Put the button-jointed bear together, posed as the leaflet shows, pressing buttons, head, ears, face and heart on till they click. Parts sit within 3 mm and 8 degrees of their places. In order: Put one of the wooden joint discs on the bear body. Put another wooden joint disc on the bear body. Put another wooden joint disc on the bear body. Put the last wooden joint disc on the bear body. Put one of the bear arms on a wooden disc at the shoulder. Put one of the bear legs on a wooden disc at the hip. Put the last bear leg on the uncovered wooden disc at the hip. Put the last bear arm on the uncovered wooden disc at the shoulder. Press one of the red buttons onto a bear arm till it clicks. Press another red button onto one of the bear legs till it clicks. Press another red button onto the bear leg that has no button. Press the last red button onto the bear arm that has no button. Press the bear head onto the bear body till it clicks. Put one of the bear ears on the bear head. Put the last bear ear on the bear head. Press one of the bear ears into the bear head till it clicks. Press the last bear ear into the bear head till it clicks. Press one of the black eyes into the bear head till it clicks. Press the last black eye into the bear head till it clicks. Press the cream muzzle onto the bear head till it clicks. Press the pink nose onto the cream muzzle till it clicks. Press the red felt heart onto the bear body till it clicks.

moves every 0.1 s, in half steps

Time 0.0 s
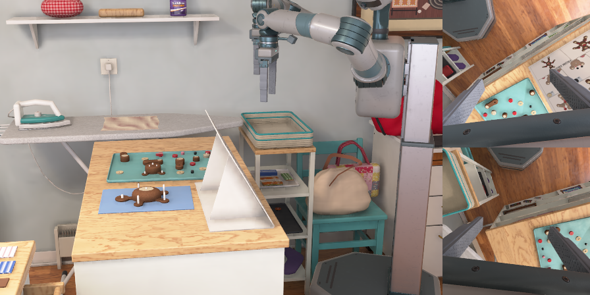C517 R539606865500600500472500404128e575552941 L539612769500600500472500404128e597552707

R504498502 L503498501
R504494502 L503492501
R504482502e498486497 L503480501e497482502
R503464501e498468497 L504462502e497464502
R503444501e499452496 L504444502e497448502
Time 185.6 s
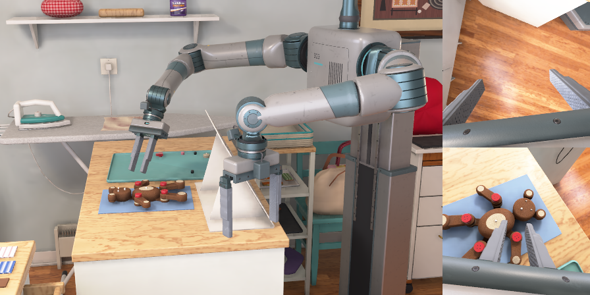C517 R428665726475584452411500546035e473587837 L515648573500600500580500560128e600567581

R505498472500496500500 B500499492
R506498469500496500500 B500499490
R505498465500494500500 B500500489
R506498459500494500500 B500499488
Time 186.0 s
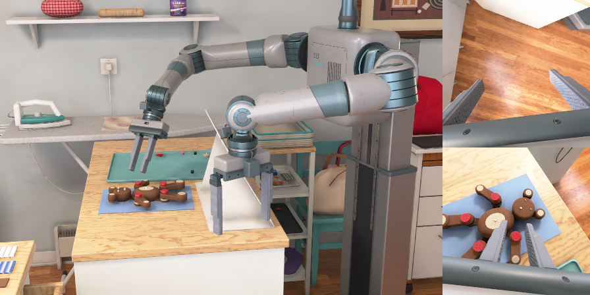C517 R428665726475584452411500546035e474588837 L510648576500600500582500557128e595567582

R509498456500494500500 B500499487
R509498453498492501500 B500499485
R509498448498492501500 B499499484
R510498443498492501500 B499499483
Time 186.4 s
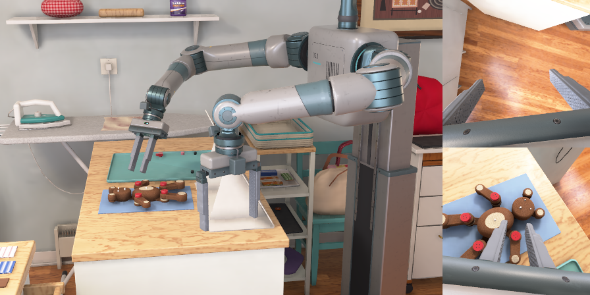C517 R428666727475584452411500546035e475589837 L502648581500600500584500554128e587567583

R510496440500492500500 B500499483
R511496437500490500500 B500499482
R509498434500490500500e478500442 B500499481
R512498432500488500500 L501498502 B500499479
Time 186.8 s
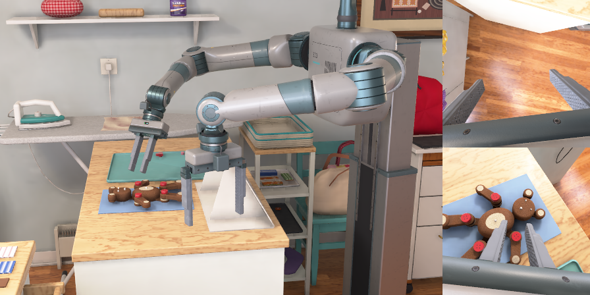C517 R428665726475584452411500546035e476590836 L493648588500600500587500549128e579567585

R512498429500490500500 B500499478
R513498426500490500500 B500498478
R514498423501488502500 B500498478
R512498422499488503500 B499499477
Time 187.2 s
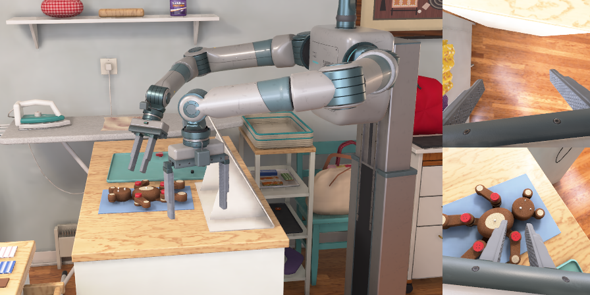C517 R428665727475584452411500546035e478590836 L482648597500600500590500543128e568567588

R514498421498488501500 B499499476
R515498418500488500500 B500498476
R515496418500488500500e479502425 B500498476
R513498416500488500500e479504422 B500499475
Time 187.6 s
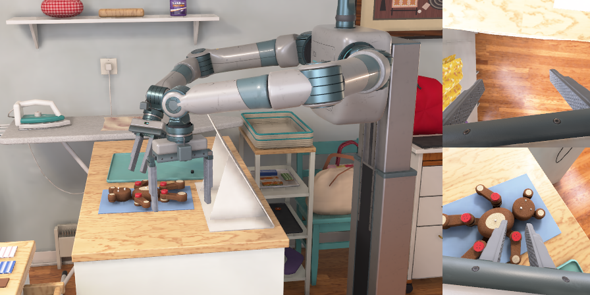C517 R428666727475584452411500547035e481591835 L472648607500600500593500536128e556567593

R513498416498486501500e480504424 B500499475
R515496415498486501500 B500498475
R515498415500488500500 B499498475
R515496415500488500500 B499499475
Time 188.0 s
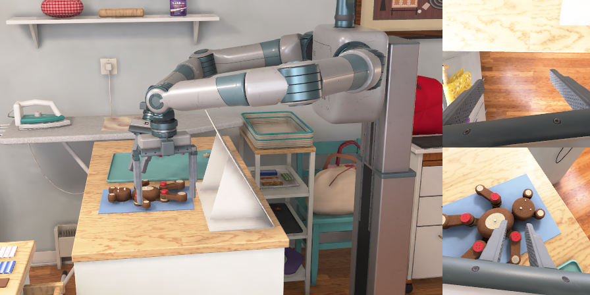C517 R428666726475584452411500546035e484592833 L461648619500600500596500529128e545566598

R515496415500488500500 B500499475
R515496415498486501500 B500498475
R513498416498486501500 B500498475
R515500418498488501500 B500499476
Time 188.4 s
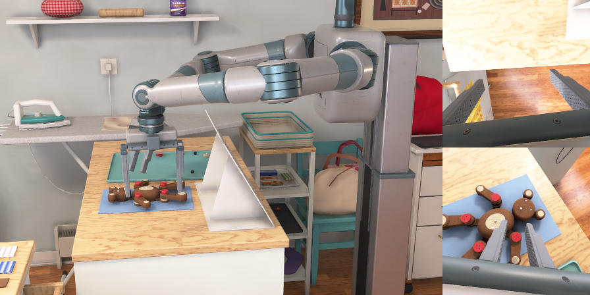C517 R428665726475584452411500546035e487593831 L452648631500600500598500522128e534566604

R516498419500488500500 B500499476
R516498419500488500500 B499498477
R515496422501488502500 B499498477
R513498426501490502500 B500499478
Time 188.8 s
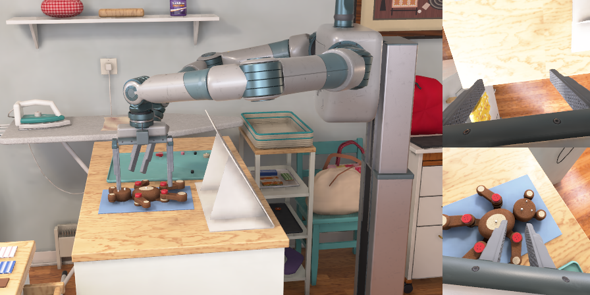C517 R428665726475584452411500546035e491594829 L444648644500600500599500515128e524566611

R512496429498490501500 B500499479
R512498429498490501500e490504432 B500499479
R512498432498490501500e491504433 B500499480
R512496436500490500500e492500435 B500499481
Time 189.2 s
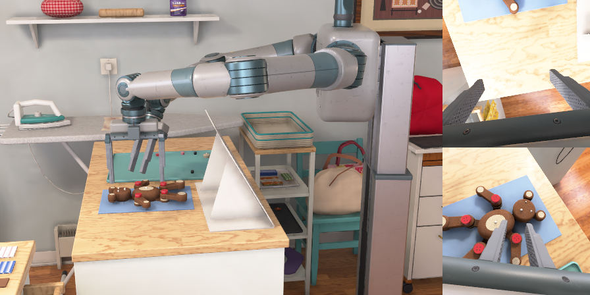C517 R428666725475584451411500546035e494594827 L438648654500600500600500509128e515566617

R514498438500490500500 B499499482
R511496442500490500500 B499499483
R511496444500492500500 B500499484
R511496449500492500500 B500499485
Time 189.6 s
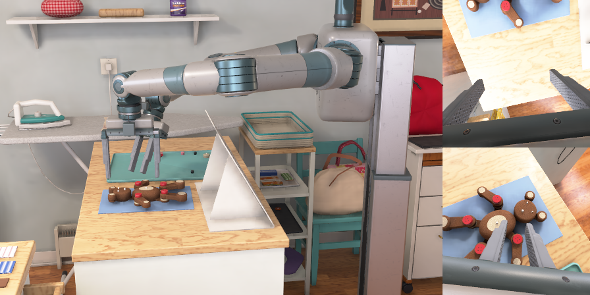C517 R428665725476584452411501546035e497594824 L434648664500600500600500504128e509566622

R508498454 B500499486
R509498456499494503500 B500499488
R508496461499494503500 B500499489
R510496464498494501500 B500499490
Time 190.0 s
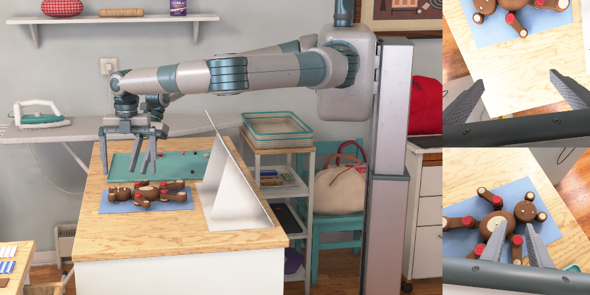C517 R428666724475584452411500545035e499595822 L431648671500600500600500500128e504566627

R507496471500496500500 B500500491
R507498474500496500500 B500500492
R507498478 B500499494
R506498484 B500499496
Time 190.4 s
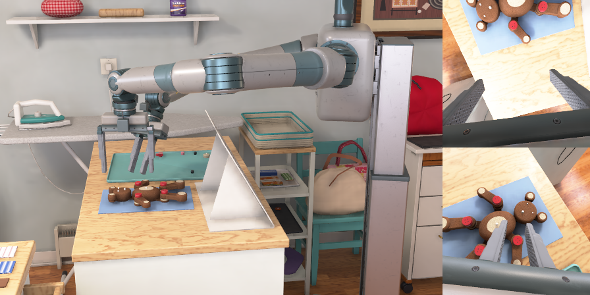C517 R428666724475584452411500545035e501595820 L429648675500600500600500498128e501566630

R505496489500498500500 B500500497
hold
R504496495 B500500499
R504498499
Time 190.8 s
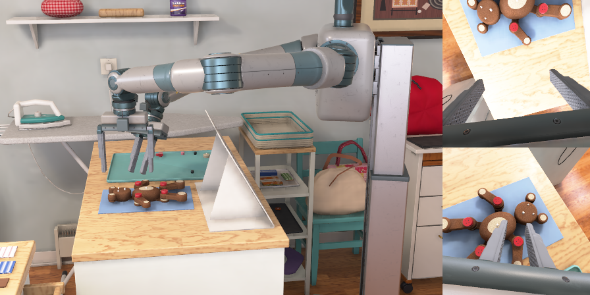C517 R428666723476584452411500545035e501595819 L429648676500600500600500497128e500566631

hold
hold
hold
hold
R499500496493500504465 L495506513500500500460
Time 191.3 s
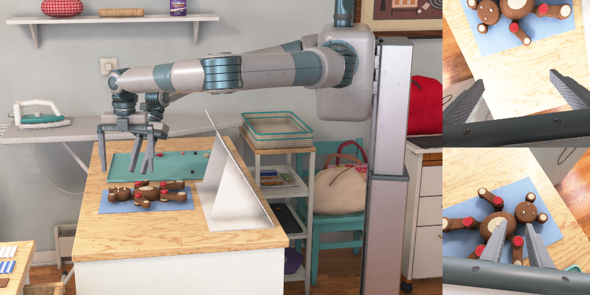C517 R428666723476584452411500545035e501595819 L429648676500600500600500497128e500566631

R493502490486500507500 L486516529500500500460
R484506480475500512500 L469534555500500500460
R477510472466502518500 L455546576498500501460
R472510466460502520500 L444558593498500501460
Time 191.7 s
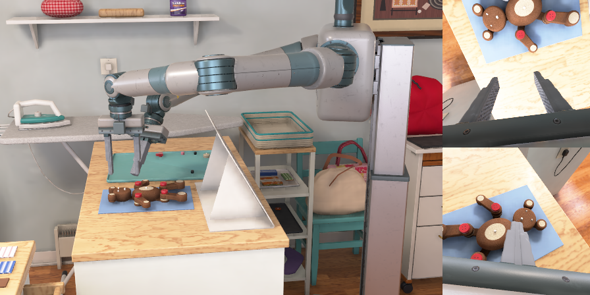C517 R426667720471576442411500545000e503601821 L424653683501600500600499497053e495569638

R470510467461502521500 L442564600499500503460
R476510475466502518500 L443566598501500502460
R484508484476502514500 L448564591501500502486
L459556568
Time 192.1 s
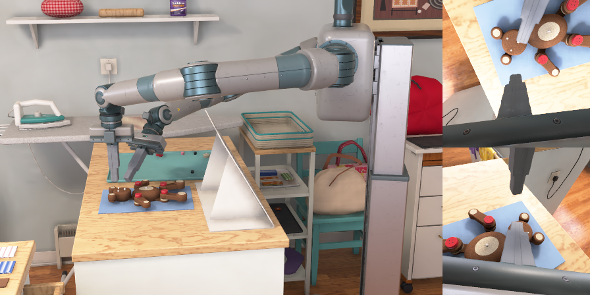C517 R421669715464560429411500546000e507613822 L414664699501600500600499498000e485576656

R501500497493500504500 L474546547
L487528523
R506498501498500501500
hold
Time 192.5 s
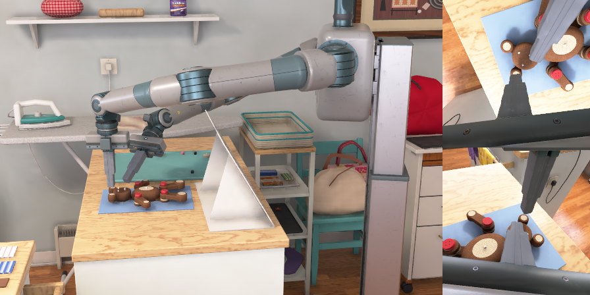C517 R420670715462557427411500546000e508615821 L410670705501600500600499498000e483581665

R504496502
hold
hold
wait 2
R506494501 L504496502
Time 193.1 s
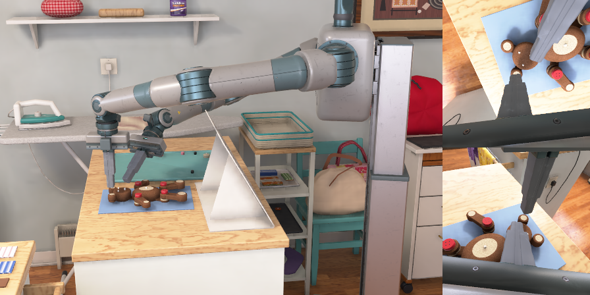C517 R420670715462557427411500546000e508616822 L410670705500600500600500497000e483581665

hold
hold
hold
R505508504 L504500502
R505518504 L503504501
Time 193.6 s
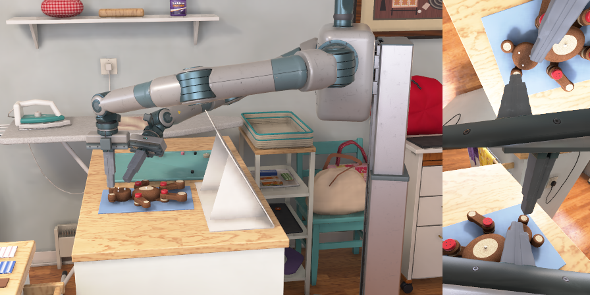C517 R421669715462557427411500546000e508615822 L410670705500600500600500498000e483581665

R504524502 L503510501
R503522501 L501514502
R503522501 L502518503
R504520499 L504520502
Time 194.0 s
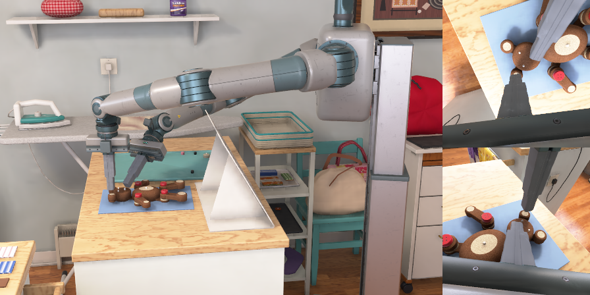C517 R421674715462557427411500546000e509618820 L410673705500600500600500498000e482583665

R504514499 L504520502
L503518501
R504508502 L503518501
L501520502
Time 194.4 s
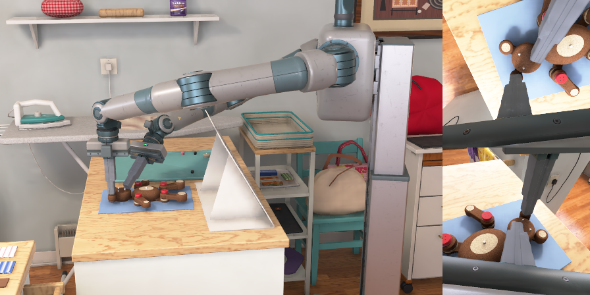C517 R421675715462556427411500546000e509619819 L410677705500600500600500498000e482585666

L501520502
L502518503
L504520502
L503518501
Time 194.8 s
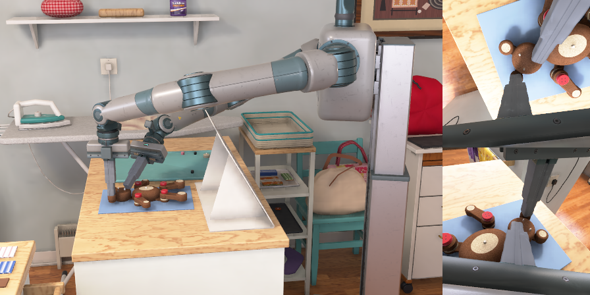C517 R421675715462556427411500546000e509620819 L410678705500600500600500498000e482586667

R501508502 L503510501
L503502501
L503492501
L504482502
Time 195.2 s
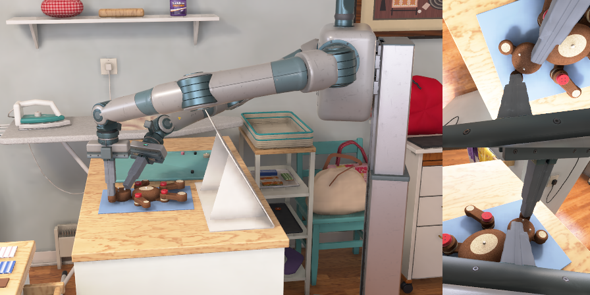C517 R421675714462556427411500546000e509620819 L410678705500600500600500497000e482586667

L503472505
L502462511
L501466526
L497474543
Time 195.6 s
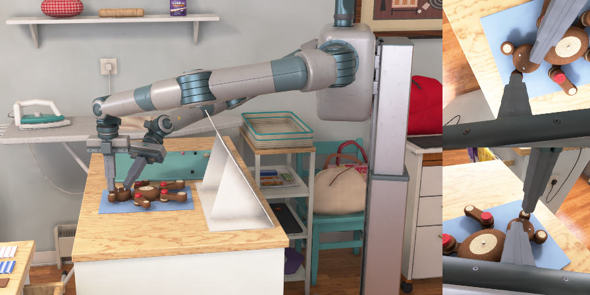C517 R420675715462556427411500546000e509620819 L410673706500600500600500498000e482583666

L493484565
L490490574
L492498570
L495504554
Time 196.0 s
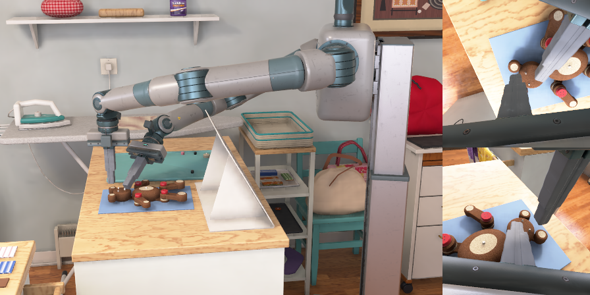C517 R420675715462556427411500546000e509619819 L408671717500600500600500498000e480583676

L500504532
hold
hold
hold
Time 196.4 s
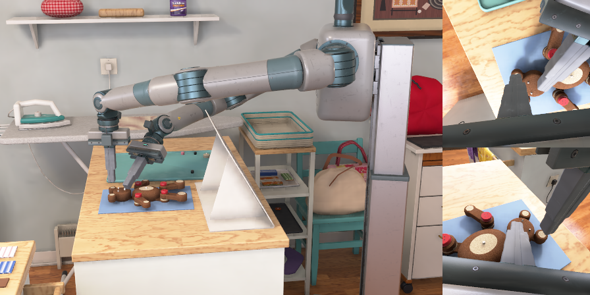C517 R420675714462556427411500546000e509619819 L408672721500600500600500498000e479584679

hold
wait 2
L503506501
L503514501
L503524501
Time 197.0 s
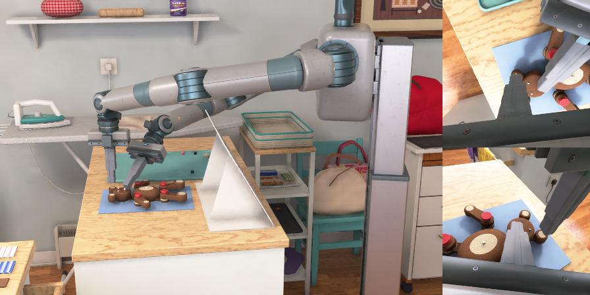C517 R420675715462556427411500546000e509619819 L408673721500600500600500498000e479584679

L501526502
L501526502
L501522502
L503520501
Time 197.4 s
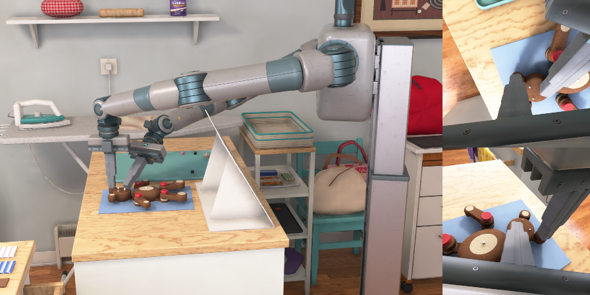C517 R420675715462556427411500546000e509619819 L408677721500600500600500497000e480587681

L504520499
L504522499
L504520499
L504512499
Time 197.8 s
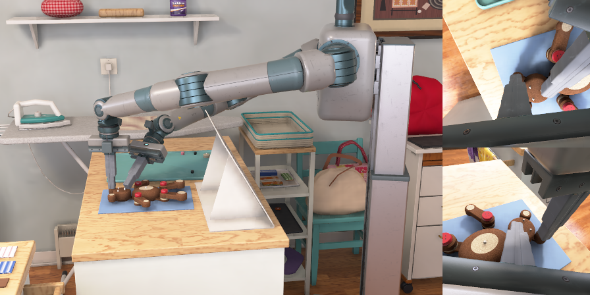C517 R421675715462556427411500546000e509619819 L408678721500600500600500498000e480588682

L504502499
L504492499
L504482499
L503468498
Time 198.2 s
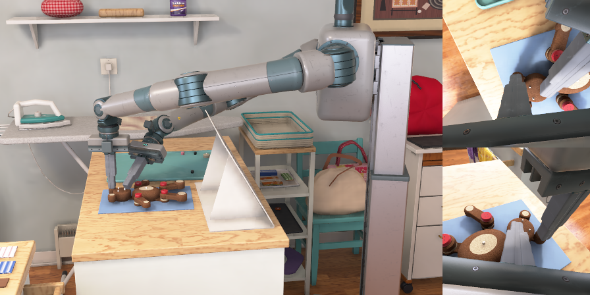C517 R420675714462556427411500546000e509620819 L408677721500600500600500497000e480587681

L506456494e499472491
L510446479e500464476
L513442462
L518444437
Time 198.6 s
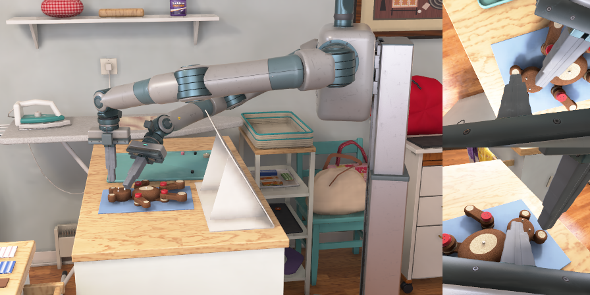C517 R420675715462556427411500546000e509619819 L408669718500600500600500497000e480581675

L524450424
L524460424
L519470439
L513482465
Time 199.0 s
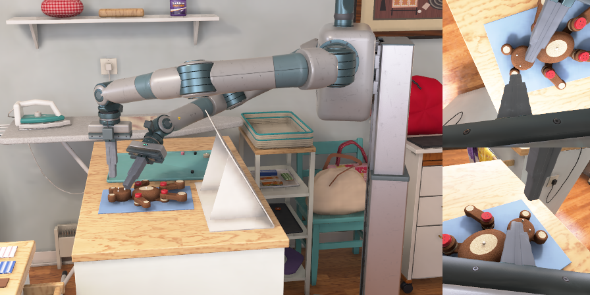C517 R420675714462556427411500546000e509619819 L412662706500600500600500498000e483576662

L507490486
hold
hold
hold
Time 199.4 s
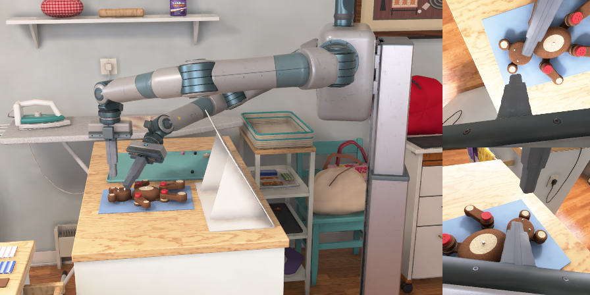C517 R420675715462556427411500546000e509619819 L412661704500600500600500497000e484575660

hold
hold
hold
L501500502
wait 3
R505498504
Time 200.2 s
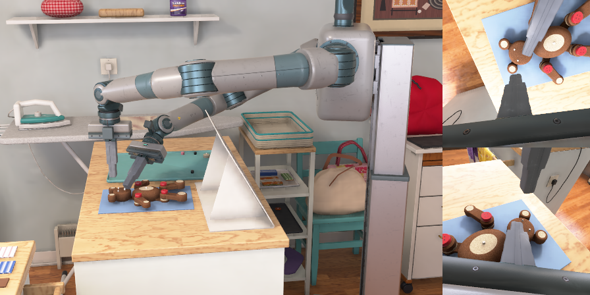C517 R420675714462556427411500546000e509619819 L412661704500600500600500498000e484575660

R505488504
R504472502
R505456504502500499500
R512448518508500497500
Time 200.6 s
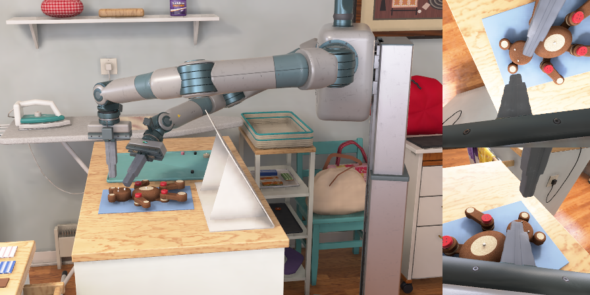C517 R420672715462557427411500546000e508617821 L412662704500600500600500498000e484575660

R524450539514500493500
R535452570525498488500
R546458594534498482500
R554466613540498480500
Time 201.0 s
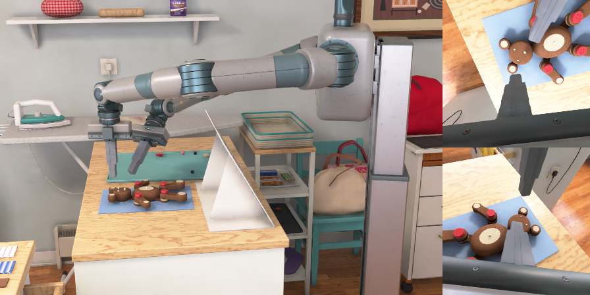C517 R425664724466567434411500546000e505605831 L412662704500600500600500498000e484575660

R558472622543500478500
R562476627542500477500
R563478629544498475500
R564484631544498475500 L503498501
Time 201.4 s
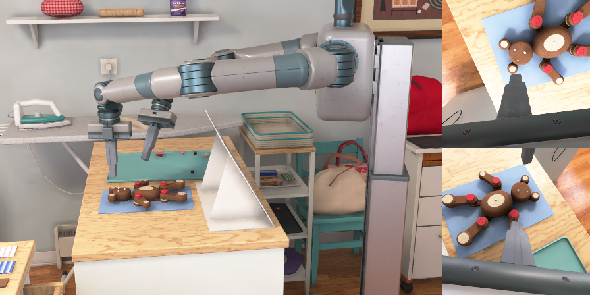C517 R434660745475585453411499546000e504591842 L412662704500600500600500498000e484575660

R564486628544498475500
R564490631545498477500
R564492631545498477500e502444521
R562498627545498477500e500448514
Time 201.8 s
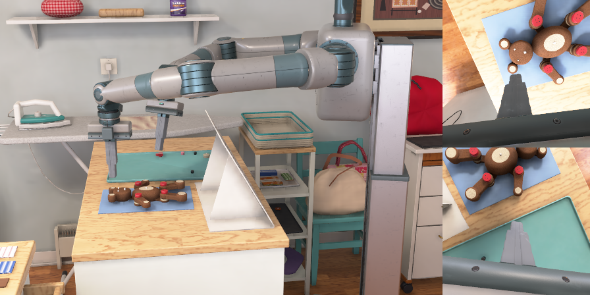C517 R444658766487596476411499545000e505580849 L412662704500600500600500498000e484575660

R557506616542500477500 Le498506508
R544516591535500481500
R531518561526500485500
R520516533
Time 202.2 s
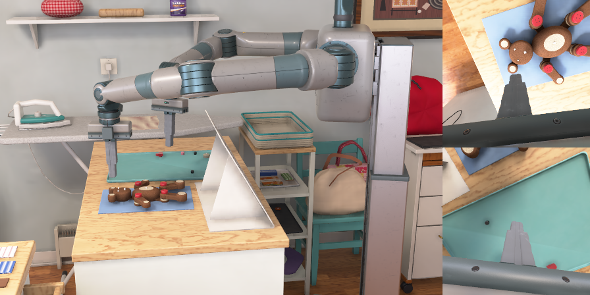C517 R452660782497600496411499545000e505574850 L412661704500600500600500498000e484575660

R510508515508500494500
hold
hold
hold
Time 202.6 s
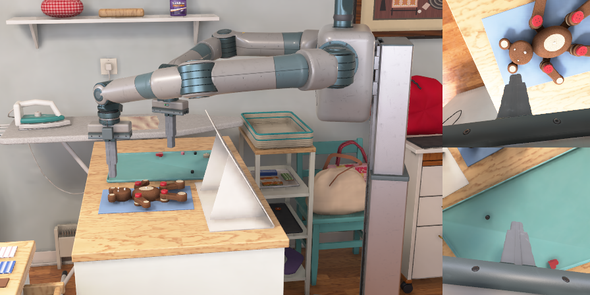C517 R452661784500600500411500545000e505574849 L412662704500600500600500497000e484575660

hold
R503498501
hold
R503500501
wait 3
R503498505 B500500501
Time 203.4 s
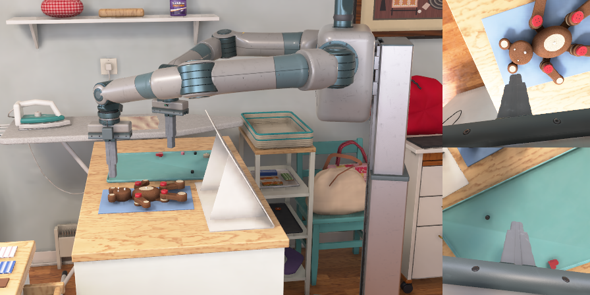C517 R452662784500600500411500545000e505575849 L412662704500600500600500498000e484575660

R504498509 B500500503
R505498514500502500500 B500500504
R504498517 B500501505
R507498522500504500500 B500501507
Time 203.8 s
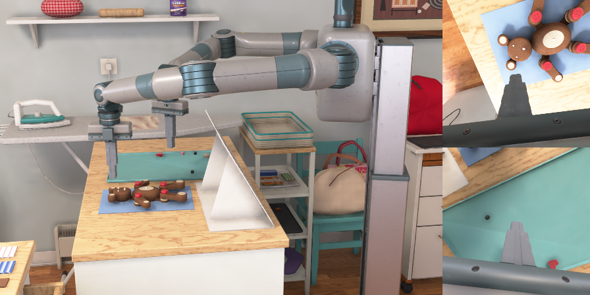C517 R452662784500600500410500545000e504575849 L413662701500600500600500499000e485575659

R507498524500504500500 B500501509
R509498528500504500500 B500500510
R510498532500506500500 B500501511
R511498538500506500500 B500501512
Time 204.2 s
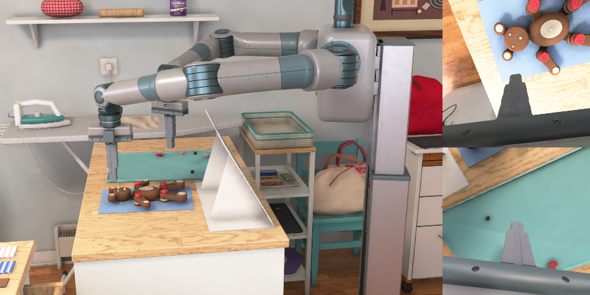C517 R452662783500600500410500544000e503574849 L414662694500600500600500502000e488575655

R511498541500508500500 B500501513
R511498545500508500500 B500501515
R514498549500508500500 B500501516
R513498552500508500500 B500501517
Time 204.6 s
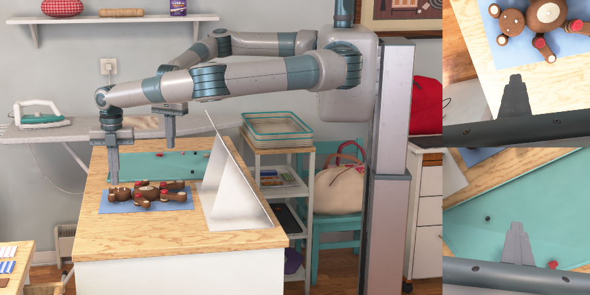C517 R452662783500600500410500544000e501574851 L417662685500600500600500506000e492575649

R512498554500508500500 B500502518
R513498559500510500500 B500502519
R516498559500510500500 B500502519
R516498564500510500500 B500501520
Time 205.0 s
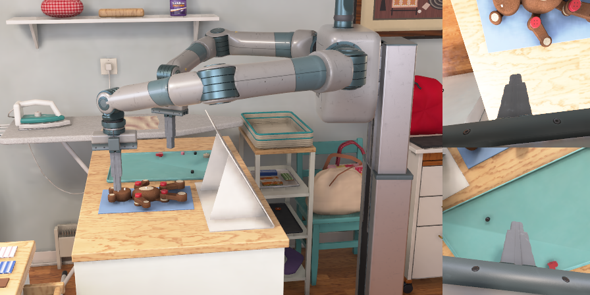C517 R452662782500600500410500544000e498574852 L421662673500600500599500512000e498575641

R516498566500510500500 B500502522
R517498568500510500500 B499502523
R517498568500512500500 B499502523
R518498570500512500500 B500502523
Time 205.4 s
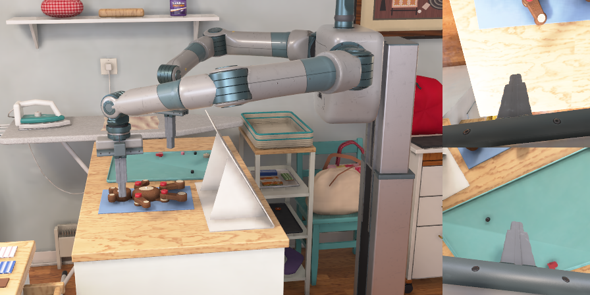C517 R452662782500600500410500544000e496573853 L427662660500600500598500519000e505575633

R519498574500512500500 B500502524
R517500575500512500500 B500502524
R519498574500512500500e528496556 B500502524
R520498576500512500500e530494555 Le491500511 B500502525
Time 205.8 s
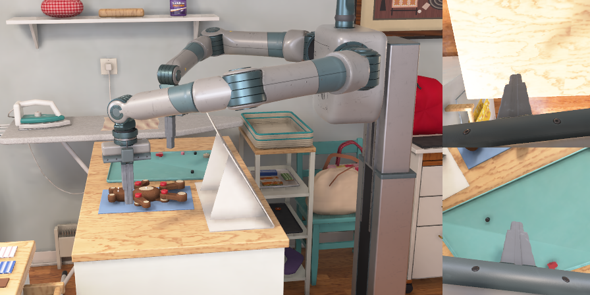C517 R452662782499600499410500544000e494573855 L434662646500600500597500526000e514575625

R520498576502514499500 B500502525
R520500576502514499500 B500502525
R517496575500512500500 B500502525
R518498577500512500500 B500502525
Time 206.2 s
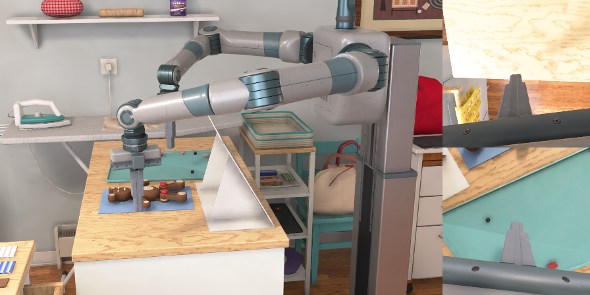C517 R452662782499600500410500544000e491572855 L442662632500600500594500533000e524575617

R518498577500512500500 B500502525
R520498576500514500500 B500502525
R519498574500512500500 B500502524
R518498573502512499500e534498554 B500502523
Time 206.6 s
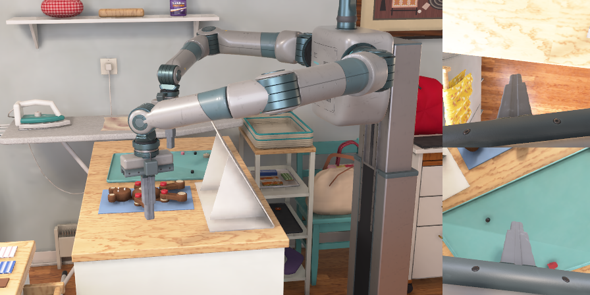C517 R452662782499600499410500544000e490572857 L452662619500600500592500540000e534575610

R518498573502512499500e531498549 Le493510507 B499502523
R516498571502512499500e532496548 B499501523
R517500568500512500500e534502550 B500501522
R516498566500512500500e534502547 B500502522
